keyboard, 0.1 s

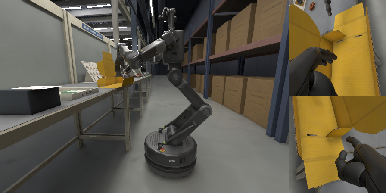R -175 22 1539, 10 99 9, -75 14 -65, 0, tips 31 83 88, 27 143 97, 5 40 64, -10 37 59, -23 37 54. L -219 -3 1234, -1 99 -15, 35 -14 -93, 96, tips 15 14 122, 21 -107 123, 4 -107 125, -13 -108 121, -28 -105 102. Base. Camera 938, 0 18 98, 100 2 0

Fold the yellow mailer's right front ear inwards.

L> d4 f1 s1 k1 q4 l1
